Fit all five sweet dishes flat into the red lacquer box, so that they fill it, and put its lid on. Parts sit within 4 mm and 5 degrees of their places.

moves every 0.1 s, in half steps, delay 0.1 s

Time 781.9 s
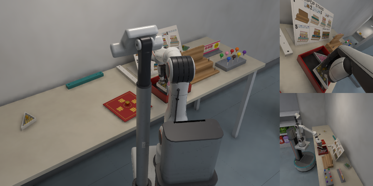C536 R541733605501600503550497587004t521552676i533578678m509576678r485561580l469560572e541635475

hold
hold
hold
R500506498
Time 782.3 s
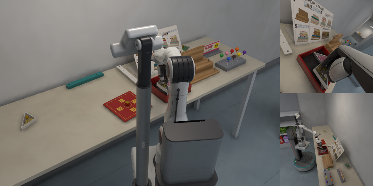C536 R541733605502600503550497587004t521552676i533578678m509576678r485561580l469560572e541635475

R499516496500502498500
R501524496
R502528498
R502530500
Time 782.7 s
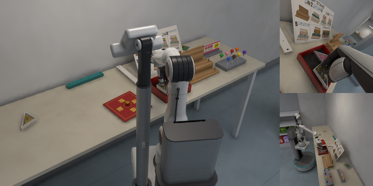C536 R541737604503600502550497586004t521552676i533578678m509576678r485561580l469560572e541635476

R500530500
R500524498
R500518498
R502518498
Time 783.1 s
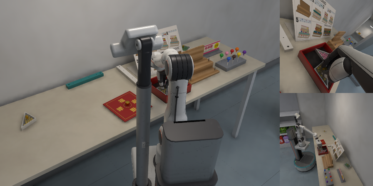C536 R540743604503600502550497586004t521552676i533578678m509576678r485561580l469560572e540635479

R502518498
R501518496
R499516496
R500512498
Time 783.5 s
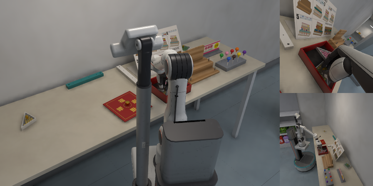C536 R541748604503600502550497586004t521552676i533578678m509576678r485561580l469560572e540635481

R500508498
hold
R502500498
hold
hold
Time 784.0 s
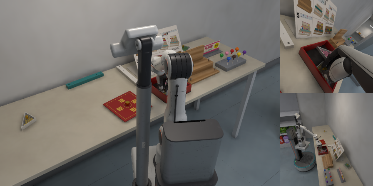C536 R540749604503600502550497586004t521552676i533579678m509576678r485561580l469560572e540635482

Rt500505499i499496499m500498500
R500498498t500499500i500499500m500499500
Ri500501500m500501500
R500496498t500498500i500501500m500502500
R500494498t500498500i500502500m500503500
R500488500t500497500i499502500m500503500
R502480500t500492500i500512500m500513499r500500504l501497503
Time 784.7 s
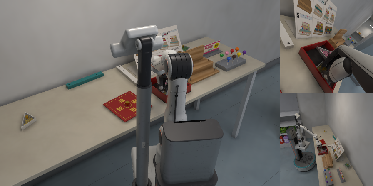C536 R540748604503600502550497586010t521549676i534582679m509580679r485561580l469560572e540635482

R502472498t500487500i500515499m500517499r500499506l500498504
R498460498500498500500t500487500i500514499m500516499r501495507l501497508
R489448496500494500500t501488500i500507499m500508500r500498508l501499505
R464446488500488500500t501494500i500502500r500499507
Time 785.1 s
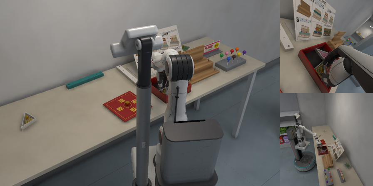C536 R540741604503600503549496587040t521536676i534597678m509597677r486557587l469556579e541635479

R436454478498484500500t500500501l500500502
R412470469498482500500r500500503l500500502
R400486467498480500500l500500502
R395496464498478500500t500501500l501500502
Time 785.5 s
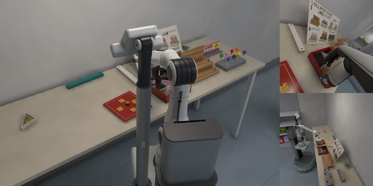C536 R525733599503600503539496592043t521534677i534598678m509599678r486557593l469556582e542635471

R395500464498478502500
R393502464496478503500l501499502
R395502464496478503500
R395502464496478503500
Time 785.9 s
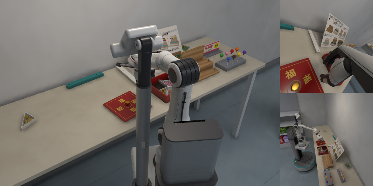C536 R502733591504600503524497597042t521535677i534598678m509599678r486557594l470556584e544635470

R395500464496478503500
R395500466497478505500
R393500464499478504500
R395502464498478502500
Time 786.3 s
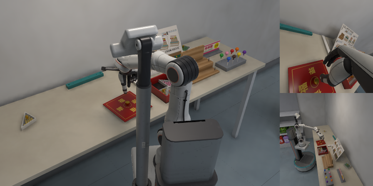C536 R479733583503600502508498600042t521535677i534598678m509599678r486557594l470555584e543635472

R395500464498478502500
R393502464496478503500
R395500466497478505500
R397500466499478504500
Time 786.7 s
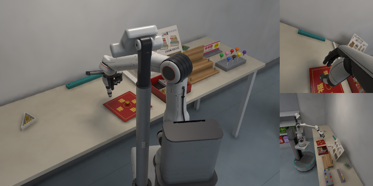C536 R456733575503600502492498600042t521535677i534598678m509599678r486557594l470555584e538635477

R397500464498478502500
R395500464498480502500
R395500466499480504500
R395500466499478504500
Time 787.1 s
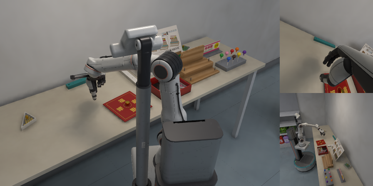C536 R433733568503600502476499597042t521535677i534598678m509599678r486557594l470555584e529636482

R397500466498478502500
R395500464498478502500
R395500464499478504500
R395498464499478504500
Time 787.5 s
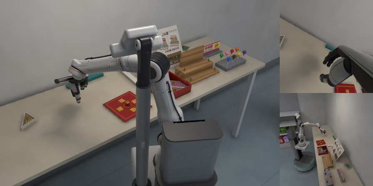C536 R411733560503600501461500592042t521535677i534598678m509599678r486557594l470555584e518639486

R395498464499478504500
R395500466499478504500
R395500466499480504500
R393500464501480504500
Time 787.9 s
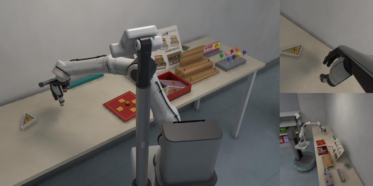C536 R388733552502600501447501585042t521535677i534598678m509599678r486557594l470555584e505644489

R393500464501478504500
R393500464498478502500
R397500466499478504500
R398508468499480504500
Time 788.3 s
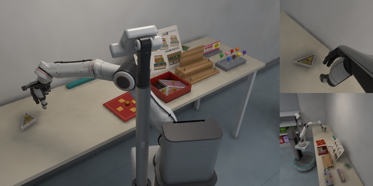C536 R365733544502600500434501575042t521535677i534598678m509599678r486557594l470555584e490653491

R404518469501480504500
R425536475501482504500
R451546484499488504500
R477546494499492504500
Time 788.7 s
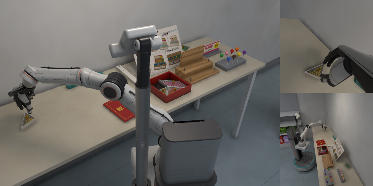C536 R347738538502600500424501565042t521535677i534598678m509599678r486557594l470555584e475667493

R492538499
R500530500501498504500
R502522500
R502510500
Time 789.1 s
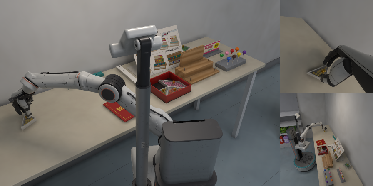C536 R344746537501600500422501563042t521535677i534598678m509599678r486557594l470555584e473670494

hold
hold
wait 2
R504504501t500506500i500495500m500495500
R505510503
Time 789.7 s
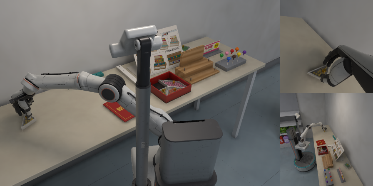C536 R344747538500600500422500563042t521535677i534598678m509598678r486557594l470555584e473670494

R505512503t500506500i500495500m500495500
R505510503t500506500i500495500m500495500
R505506503i500495500m500495500
Rt500505500i500495500m500495500
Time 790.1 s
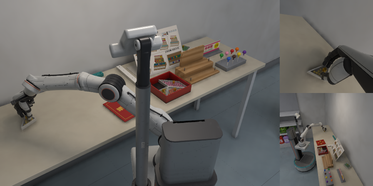C536 R345750538500600500422500563026t522543677i534591678m509591678r486557594l470555584e473670494

Rt500505500i500495500m500495500
Rt500505500i500495500m500495500
Rt500505500i500495500m500495500
Rt500506500i500495500m500495500
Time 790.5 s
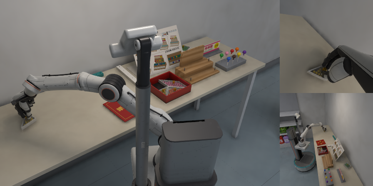C536 R345750539500600500422500563014t522549677i534584678m509585678r486557594l470555584e473670494

Rt500501499i500495500m500495500
Ri500494500m500495500
Ri500500499m500495500
Rt500505499i499499499m500500499
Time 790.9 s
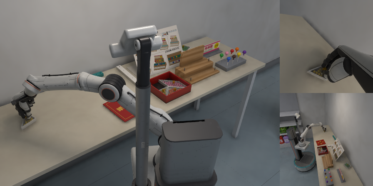C536 R345750539500600500422500563008t522550677i534579679m509579678r486557594l470555584e473670494

Rt501511498i499498499m500499499r500500497l500501498
Rt501512497i499496499m500499498r500500496l501501496
Rt501509498r500500496
Rt500508498i499495498m500496498r500500496l501501496
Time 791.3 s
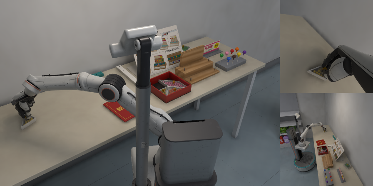C536 R345750539500600500422500563006t522553676i534580678m509579678r486557591l470556581e473670494

Rr500500496l501501497
Rr500501496l501501497
Rr500501496l500501497
hold
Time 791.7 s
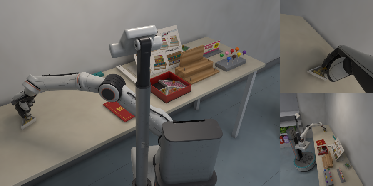C536 R345750539500600500422500563005t522553677i534580678m509579677r486558586l470558577e473670494

R502496498r500501496l500501497
R502488498
R502474500r499501497l500501497
R502452500
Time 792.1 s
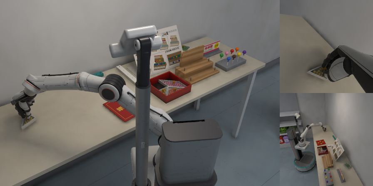C536 R345749538500600500422500563005t521553677i534580678m509579677r486559582l470559574e473670494

R504432499r499502498
R504416499t501510497i499494498m499496498
R502408500t501511496m499495498r500502499
R502418500
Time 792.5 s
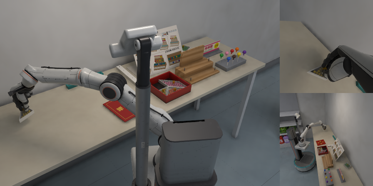C536 R345734539500600500422500563005t521553676i534580678m509579677r485560580l469559572e474668494

R504434497i498493498
R504456497
R502472498
R502486500
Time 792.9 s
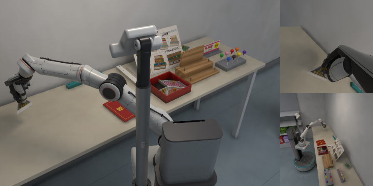C536 R345722539500600500422500563004t521553676i534580678m508578677r486561579l469559572e474669494

hold
hold
hold
B501499500
B504494500
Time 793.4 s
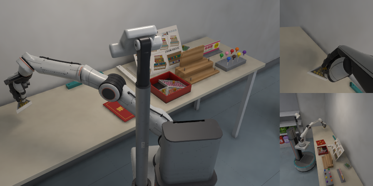C536 R345721539500600500422500563004t521553676i534580678m508578677r486561580l469559572e473669494

B508488500
B512482500
B516476501
B520471501
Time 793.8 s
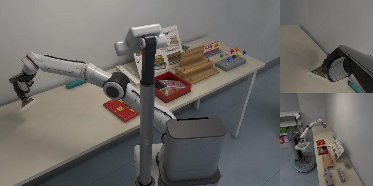C536 R350721543500600500422500563004t521553676i534580678m508578677r486561580l469559572e478669497

B524466501
B528461500
B530457500
B533452501
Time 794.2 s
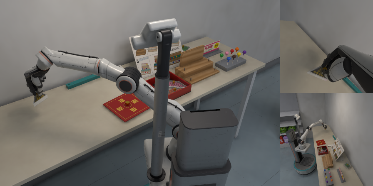C536 R364721555500600500422500563004t521553676i534580678m508578677r486561580l469559572e491669509

B535448501
B538446501
B539444501
B540442501
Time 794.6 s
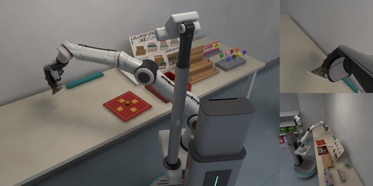C536 R385721573500600500422500562004t521553676i534580678m508578677r486561580l469559572e511669526

B541441501
B541442501
B541441501
B541441501
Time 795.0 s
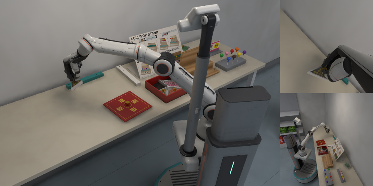C536 R408721593500600500422500562004t521553676i534580678m508578677r486561580l469559572e534669546

B539443501
B537446501
B535449501
B533452501
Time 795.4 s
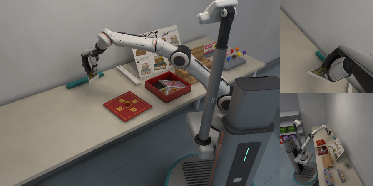C536 R430721612500600500421500562004t521553676i534580678m508578677r486561580l469559572e557669566

B531456501
B528460501
B524465500
B521470500
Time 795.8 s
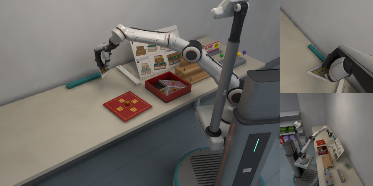C536 R447721626500600500421500562004t521553676i534580678m508578677r486561580l469559572e574669582

B517476500
B513481501
B509487500
B504494500
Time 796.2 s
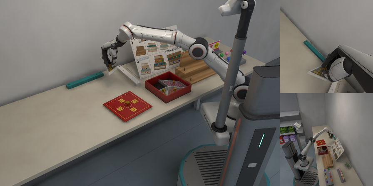C536 R456721634500600500421500561004t521553676i534580678m508578677r486561580l469559572e584669591

hold
hold
hold
hold
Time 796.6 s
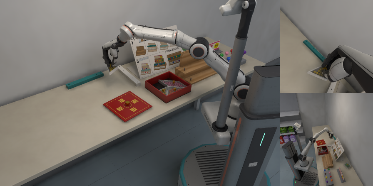C536 R456721634500600500421500562004t521553676i534580678m508578677r486561580l469559572e586669592

R512498500500498500500
R524500500500494500500
R543500503500486502500
R564500506500478502500
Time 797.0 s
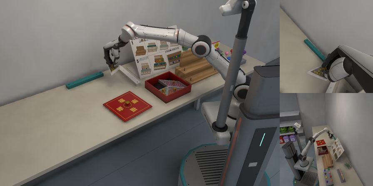C536 R460722635500600500419500559004t521553676i534580678m508578677r486561580l469559572e588666592

R584502509500472500500t502510497i498492497
R599504509498468500500
R607506511498464500500
R611506511498462500500
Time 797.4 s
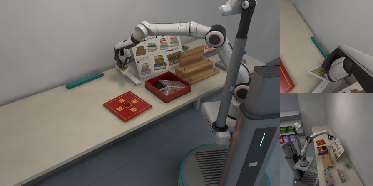C536 R478723637499600500408499540004t521553676i533579678m508578677r486561580l469559572e605651591

R611506511498462500500
R607506511498462500500
R607508511498462498500
R609508511498462498500
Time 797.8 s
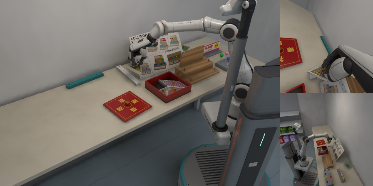C536 R501725639498600501401498512004t521553676i533579678m508578677r486561580l469559572e623642590

R609508511498462498500
R609508511498462498500
R607508509497462496500
R609508509499460496500
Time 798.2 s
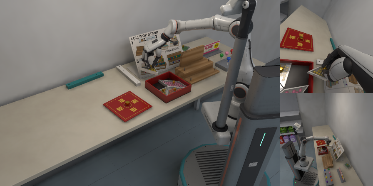C536 R524727642497600500401497484004t521553676i533579678m508578677r486561580l469559572e635638588

R605508510499462496500
R595510509497466496500
R578512508497472496500
R560514507497478496500
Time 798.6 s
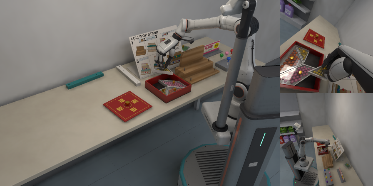C536 R545730644496600500409496458004t521553676i533579678m508578677r486561580l469559572e641637587

R539514504497484496500
R520512501497492496500
R508506501
R504500499499498496500
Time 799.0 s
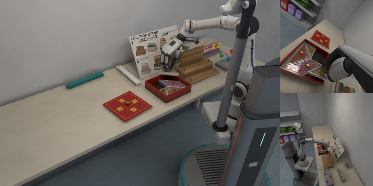C536 R552732645496600499413496450004t521553676i533579678m508578677r486561580l469559572e642637589

hold
hold
R502498500
hold
hold
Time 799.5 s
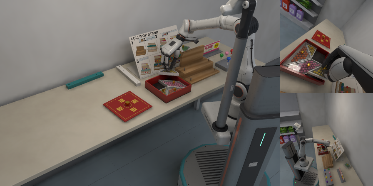C536 R553733645498600499414498450004t521553676i533579678m508578677r486561580l469559572e641637589

hold
R506504499498500500500
R508512501
R506524501498500500500
R504528499
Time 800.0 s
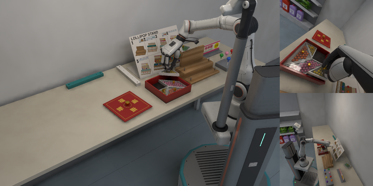C536 R553734645498600498414497450004t521553676i533579678m508578677r486561580l469559572e641637590

R504530499
R502526500
R502522500
R502520500
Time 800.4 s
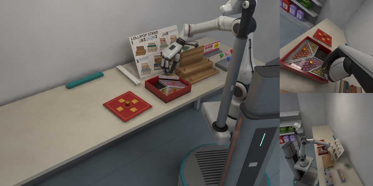C536 R553741645498600497414497450004t521553676i533579678m508578677r486561580l469559572e639638592

R502518500
R502518500
R502516502
R502514502
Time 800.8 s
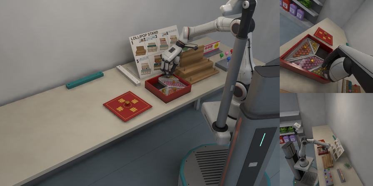C536 R553745645498600497414497450004t521553676i533579678m508578677r486561580l469559572e638639594

R504512499
R504508499
R502504500
hold
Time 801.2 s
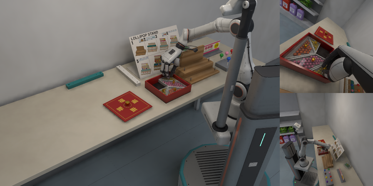C536 R553748645498600497414497450004t521553676i533579678m508578677r486561580l469559572e637639595

hold
Rt501505499i499496499m500499500
R502498500t500501500i500500501m500499500
Rt500499500i500501500m500501500
R502498500t500499500i500501500m500502500
R504494499t500498500i500502499m500503500
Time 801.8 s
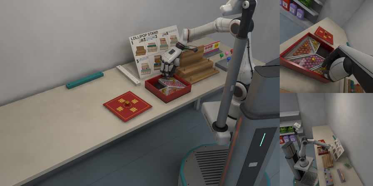C536 R553748645498600498414497450006t521552676i534581679m508579677r486561580l469559572e637639595

R504488499t500497500i500503500m500503500
R502480500t500489500i500510500m500510500r500498505l501498504
R502472500t500482500i500515500m500516500l500498504
R502458500500504500500t500479499m500514500r500496506l501497508
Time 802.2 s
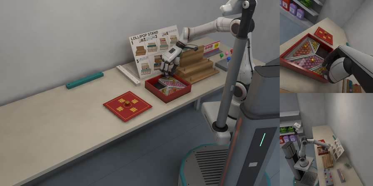C536 R553746645498600498414497450019t522547676i534588678m508587678r486559582l469558574e638639594

R502444500500510500500t500481500r500498507l500499505
R505424503500520500500t500491500r500499506l500500504
R505406507500528498500t500503501r500501505l500500502
R509394517500534498500t500507501r500500503l501500502
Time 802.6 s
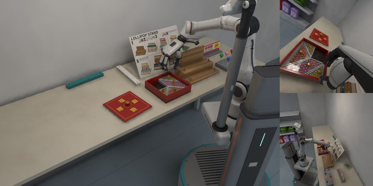C536 R554732646498600498409497459049t521527676i534598678m508598678r486557590l469556581e642637589

R513396528500536500500r500500503l501500502
R524410549500536500500t500503500l501500502
R533428570500538498500
R544460586500538498500l500499501
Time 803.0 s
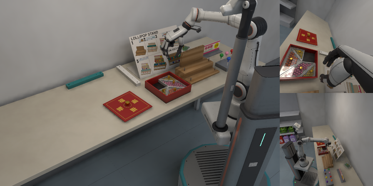C536 R557711655498600498401498486042t522534677i534598678m508598678r486557594l470556584e648635581

R553486593500536500500
R560498596502536500500
R562500595502536498500
R562502595502536498500
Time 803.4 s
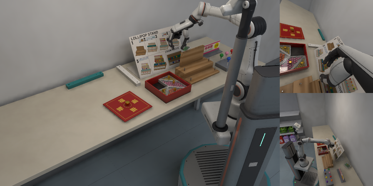C536 R568707675498600498401498514042t522535676i534598678m508598678r486557594l469555584e649635583

R564502595504538497500
R563502593504538497500
R561500594504536497500
R558502596504536497500
